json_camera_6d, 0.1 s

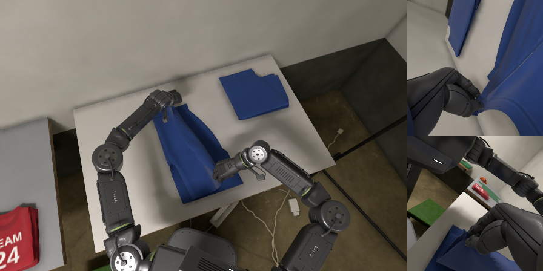R 63 170 925, -24 51 82, -92 15 -36, 0, tips 13 31 104, 18 42 106, 3 44 107, -11 38 102, -24 40 92. L -152 -154 1127, -39 2 92, -85 37 -37, 0, tips 13 -33 104, 17 -46 105, 3 -42 106, -11 -39 103, -23 -39 91. Base. Camera 1080, 1 -40 -92
{"right": {"position": [0.063, 0.170, 0.925], "rotation": [0.304, 0.845, -0.440, -0.923, 0.147, -0.357], "gripper": 0.000, "thumb": [0.013, 0.031, 0.104], "index": [0.018, 0.042, 0.106], "middle": [0.003, 0.044, 0.107], "ring": [-0.011, 0.038, 0.102], "little": [-0.024, 0.040, 0.092]}, "left": {"position": [-0.152, -0.154, 1.127], "rotation": [0.349, 0.929, 0.125, -0.852, 0.370, -0.371], "gripper": 0.000, "thumb": [0.013, -0.033, 0.104], "index": [0.017, -0.046, 0.105], "middle": [0.003, -0.042, 0.106], "ring": [-0.011, -0.039, 0.103], "little": [-0.023, -0.039, 0.091]}, "base": [0.000, 0.000, 0.000]}

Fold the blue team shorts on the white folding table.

{"right": {"position": [0.037, 0.169, 0.900], "rotation": [0.304, 0.845, -0.439, -0.929, 0.161, -0.333], "gripper": 0.000, "thumb": [0.020, 0.072, 0.075], "index": [0.014, 0.015, 0.088], "middle": [0.005, 0.027, 0.097], "ring": [-0.011, 0.038, 0.102], "little": [-0.023, 0.040, 0.092]}, "left": {"position": [-0.166, -0.154, 1.113], "rotation": [0.349, 0.929, 0.126, -0.859, 0.371, -0.353], "gripper": 0.000, "thumb": [0.020, -0.075, 0.074], "index": [0.016, -0.021, 0.091], "middle": [0.005, -0.027, 0.097], "ring": [-0.010, -0.039, 0.103], "little": [-0.024, -0.039, 0.091]}, "base": [0.000, 0.000, 0.000]}
